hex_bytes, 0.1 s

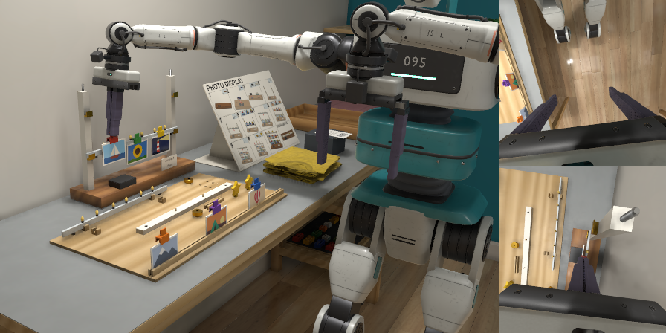R -358 389 1444, -8 99 -13, -84 0 54, 2. L 208 312 973, 0 100 0, 85 0 -53, 128. Base. Camera 574, 1 31 95, 100 -3 0

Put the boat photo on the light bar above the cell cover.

7FC80680E800800800FFF800800800800800800000800800800
